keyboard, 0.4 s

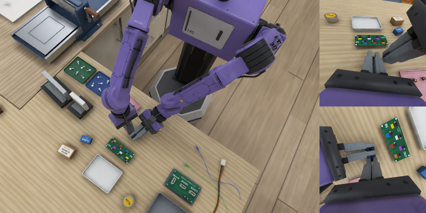R -55 844 231, 16 96 -23, -79 -1 -61, 7. L -29 860 200, -68 52 -52, -61 0 79, 10. Camera 889, 8 93 36, 100 -9 0

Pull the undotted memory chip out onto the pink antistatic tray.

R> a3 r7 w3 x7 L> r2 x10
